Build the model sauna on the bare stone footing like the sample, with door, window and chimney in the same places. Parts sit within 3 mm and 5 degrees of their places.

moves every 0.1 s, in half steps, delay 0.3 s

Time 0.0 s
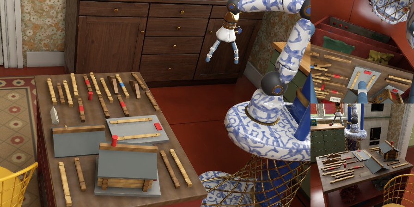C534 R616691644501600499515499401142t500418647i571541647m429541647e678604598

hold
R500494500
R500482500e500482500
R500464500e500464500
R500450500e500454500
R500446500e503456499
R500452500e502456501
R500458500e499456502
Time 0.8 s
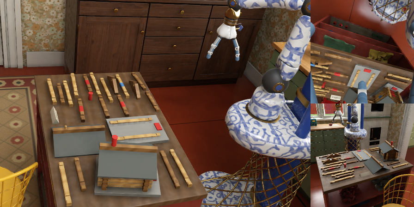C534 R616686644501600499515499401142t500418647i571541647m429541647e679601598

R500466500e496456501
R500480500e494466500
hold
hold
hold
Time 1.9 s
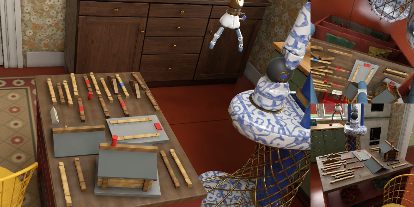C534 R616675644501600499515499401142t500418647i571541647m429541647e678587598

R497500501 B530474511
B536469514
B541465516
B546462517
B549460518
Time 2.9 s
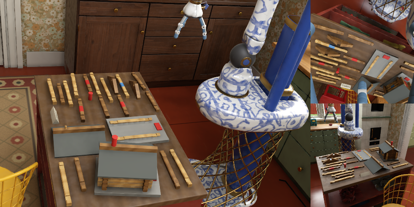C534 R571675660501600500525499403142t500418647i571541647m429541647e641587619

B542465516
B536469514
B531474512
B524480509
B517486506
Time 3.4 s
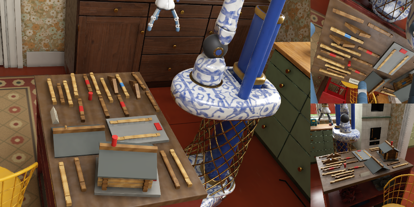C534 R540675668501600499531499405142t500418647i571541647m429541647e611587632

B509492503
hold
hold
hold
hold
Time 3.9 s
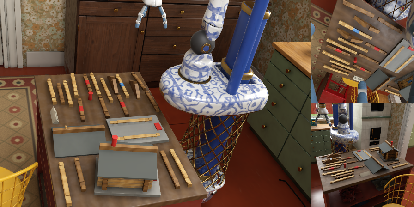C534 R527675671501600499533499406142t500418647i571541647m429541647e597587638

hold
R491508497500506500500t500505500i495497500m505497500
R481518495501514498500t500511500i491495500m509495500
R473526492501516498500t500512500i490494500m510494500
R471528492500518500500t500510500i491495500m509495500
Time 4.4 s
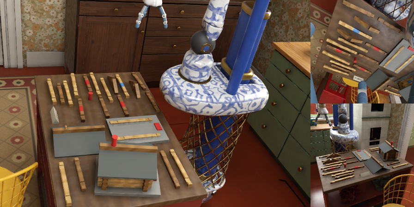C534 R528675671501600500533499405142t500418647i571541647m429541647e597587638

R467532490500522500500t500507500i491495500m509495500
R462538488501526498500t500505500i491495500m509495500
R456544486503528499500t500505500i491495500m509495500
R456546486503530499500t500506500i491495500m509495500
R457544489503530499500t500507500i491495500m509495500
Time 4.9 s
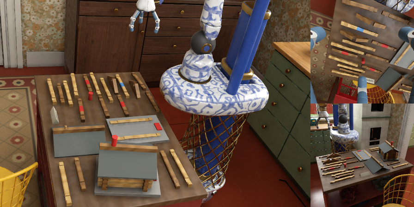C534 R520682669502600500516499401115t500434647i556532647m444532647e587587636

R455546488503530499500t500508500i491494500m509494500
R456548486502528501500t500508500i490494500m510494500
R456548486502528501500t500508500i490494500m510494500
R457546489500528500500t500508500i490494500m510494500
R455548488501530498500t500508500i489494500m511494500
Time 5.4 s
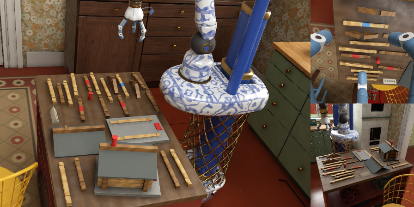C534 R509694665505600501489502401088t500444647i543525647m457525647e569589631

R458548487503530499500t500510500i489494500m511494500
R458548487504528499500t500512500i493496500m507496500
R458548487502528501500t500512499i495497499m505497499
R458550487502528501500t500513499i496498499m504498499
R460550488502528501500t500504499i493496498m507496498
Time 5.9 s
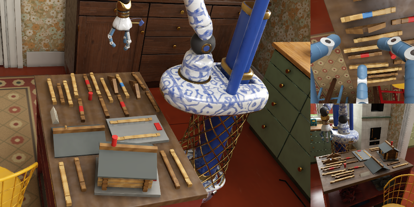C534 R498707662507600502464504407056t500457647i528516647m472516647e551596627

R460550488503526499500t500512496i481489492m519489492
R460548488503526499500t500503500i500500501m500500501
R459550490504528501500t500507499i495497498m505497498e450546480
R460550488504528501500t500499502i510506504m490506504
R460550488502526501500
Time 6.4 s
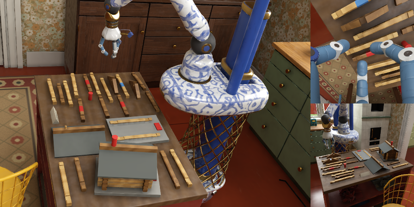C534 R487720659509600502442507419026t500473645i515509643m485509643e536605624

R460550488503526499500
R462550488504526499500
R462548488504526501500
R465546490502524501500
R467544490502522501500
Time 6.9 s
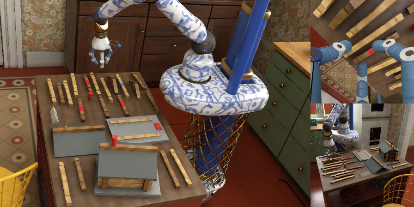C534 R477733656511599503424510436038t500473646i523514647m477513647e524618620

R469542491502520501500
R471538492502518501500
R475534493502518501500
R477530492504516501500
R481526493502514501500
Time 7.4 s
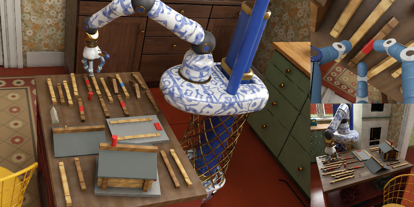C534 R468745653512599503412512453039t500473646i524514647m476514647e515631618

R487524495502508501500
R492520499500506500500
R492516499
R496514499500504500500
R498508499
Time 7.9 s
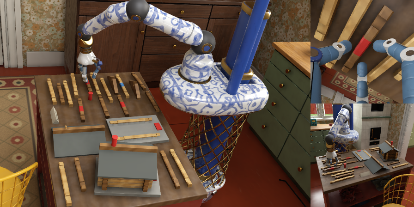C534 R463752651513599504408513464039t500473646i524514647m476514647e511640617

R498502499
hold
hold
R497516501
R492530504502500501500t500502500i498498500m503498500e491530497
R494534504t500504500i496497500m504497500
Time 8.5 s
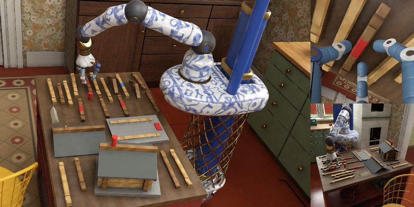C534 R462755651513599504407513466039t500473646i524514647m476514647e510643617

R501526503m505497500
R504514501t500504500i495498500m505497500
Rt500499500i495498500m505498500
Rt500502500i497499499m503498499
Rt500505498i494496497m506496497
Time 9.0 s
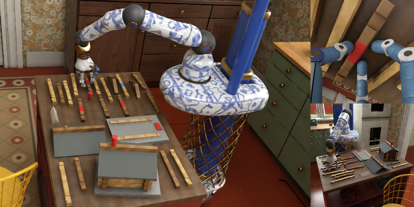C534 R461761652513599505407514466032t500476646i521512647m479512647e508648617

Rt500508497i492496496m508496496
Rt500507498
Ri496496498m504496498
Rt500506498
Ri497496499m503496499
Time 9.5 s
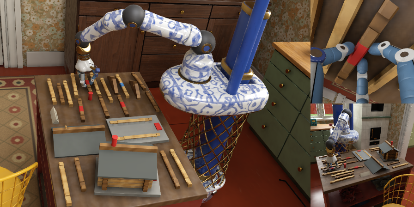C534 R461761652513599505407513466022t500478646i515509645m485509645e508648617

hold
R500492500t500505498i498497499m502497499
R500478500
R506464496i499497499m501497499
R512452490
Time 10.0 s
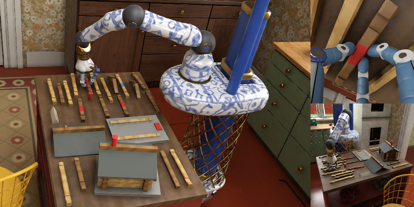C534 R461761652513599505407513466018t500479646i512509645m488509645e508648617

R527444478t500504499i500498499
R544434461
R564442440500500500500
R583466424e555432441
R593488412e557444437
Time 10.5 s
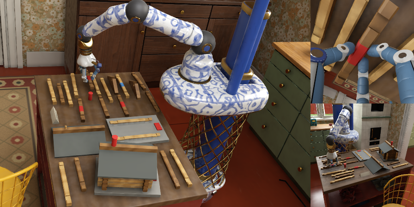C534 R464752650512599505407513466019t500479646i513509645m488509645e512640615

R596500409e557452442
R598502410e559458449
R600504411
R598504410
R598502410t500504498m500498499
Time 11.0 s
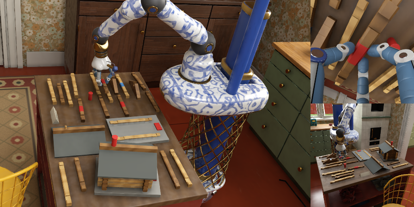C534 R485744630511599505407512466019t500479647i513510645m488509645e526622601

R598502410
R598504410
R596504409e566482458
R596504409e569486457
R594508415
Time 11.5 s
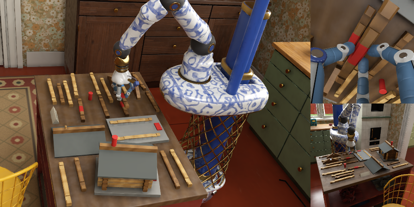C534 R511745608511599505407513466019t500479646i513510644m487509645e543613590

R585516422
R570522436
R554528449
R535530468
R517532483
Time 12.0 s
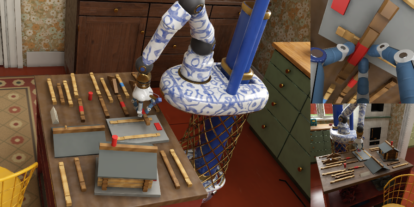C534 R535747586512599506407513466019t500479646i513510644m487510645e559610580

R506524496
hold
R500502500500502500500
hold
hold
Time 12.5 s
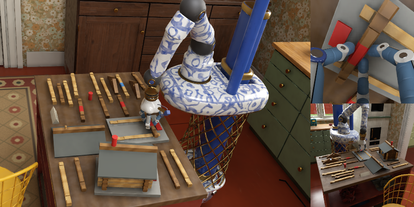C534 R544755578512599505407513466019t500479646i513510644m487510645e559614575

R499498502
hold
hold
hold
R500498500
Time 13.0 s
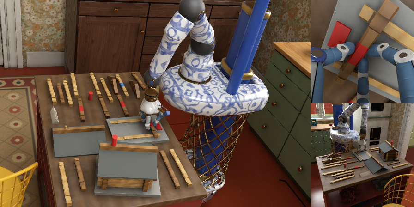C534 R544755578512599505407513467019t500479646i513510644m487510645e559615575

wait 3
R501502503
R503504503
R503506503
R501506503500498500500
R499504502
R500504500
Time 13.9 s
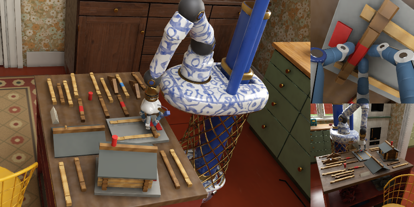C534 R544755578512599505407513467019t500479646i513510644m487510645e558615575

R500504500
R500506500
hold
hold
hold
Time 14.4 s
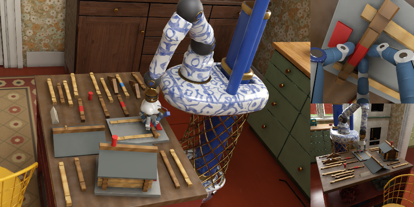C534 R544756579512599505407513466019t500479646i513509644m488509644e557616575

R501500498
R501498496
hold
R502498501500502500500
hold
R501500503
R499500502
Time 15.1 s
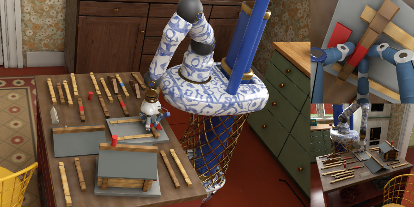C534 R544757578512599506407513466019t500479646i512509644m488509645e557616575

R497500501
R496500501
R496500499
R499500497
hold
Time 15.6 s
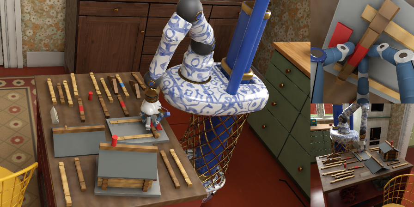C534 R544757579512599505407513467019t500479646i513509644m488509645e557616575

R503500499
R503500499
R502502501
hold
R499502502
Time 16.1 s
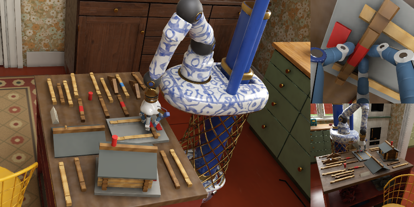C534 R544757578512599505407513467019t500479646i513509644m488509645e557616575

hold
hold
hold
R499502502
hold
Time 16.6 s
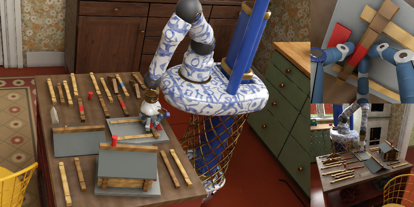C534 R544757578512599505407513467019t500479646i513509644m488509645e556616575

R499502502500498500500
R499502502i500498500
Rt500502499i502499500m498499500
Rt500499500i506501502m494501502
Rt500497500i508503502m492503502
Ri509503503m491503503
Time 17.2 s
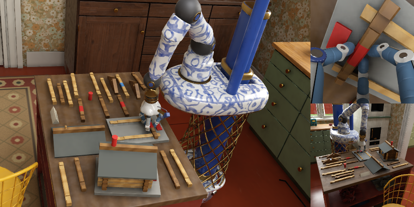C534 R544758579512599505407513466019t500479646i513509644m488509644e556617575

R500502500i509503503m490503503
R500500500i509503503m491503503
R498490499i509503503m490504503
R495478502t500497500i511505502m489505502e523486502
R479470512i506503501m495503501e518482509
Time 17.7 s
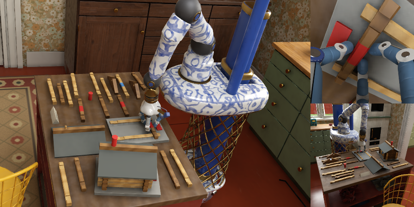C534 R544757579512599505407513466026t500476646i516510645m484510645e556616575

R460470522499500502500i500501499m500501499e503482516
R435476534499502504500m503499499e481488523
R415482546498502506500i497499499e465496528
R400488553497500508500e453502530
R394492558497500508500
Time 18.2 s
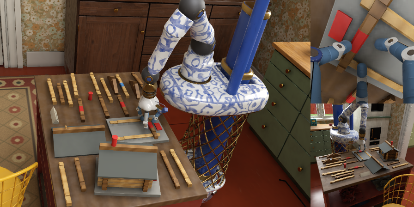C534 R540752581511599505407513466043t500473646i527515647m473515648e558613577

R392496559497500508500
R392500559497500508500
R397504555499500508500
R408508550499500508500
R421508542
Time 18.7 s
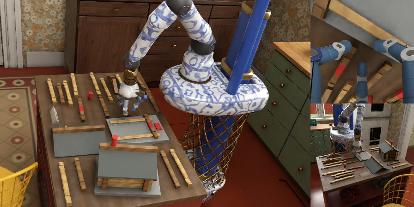C534 R514749594506600502406507467039t500473646i524514646m476514647e546614585

R435508534498500506500
R458512523
R476516515
R490512505
hold
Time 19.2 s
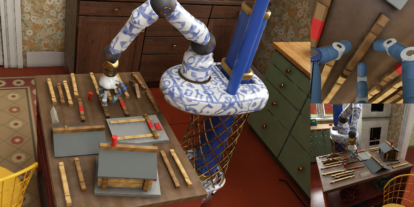C534 R492751606502600501406502466039t500473646i524514646m476514647e533620592

hold
R500500500
R500504500
R500518500
R500534500t500502500i498499500m503499500e484524498
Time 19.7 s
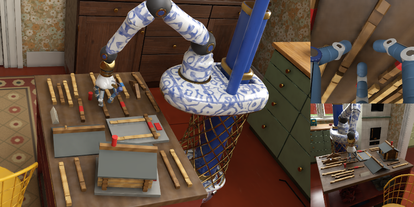C534 R488753607501600500406501466039t500473646i524514646m476514647e530623594

R498536499t500504500i496498500m505498500e482526498
R500528500e485520501
R500514500t500504500i496498500m505497500e490510503
R502506501t500504500i496498500m504497500e497504501
Rt500504500i496498500
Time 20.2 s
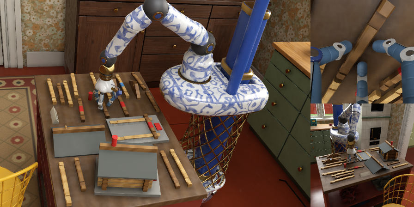C534 R488759607501600500406501467035t500474646i523513646m478513647e527627593

Rt500504500i496498500m505497500
Rt500499500i496497500m500499500
Ri496497500
Ri495496500m499500499
Ri495496500
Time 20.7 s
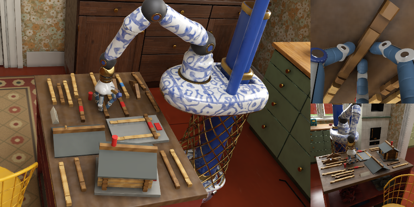C534 R488761607501600500406501466025t500479647i517511647m483510647e526628593

Ri495496500
Rt500504498i497497497m505497498
Rt500508497i494495495m509495496
Ri494495495m509495496
Rm505496498
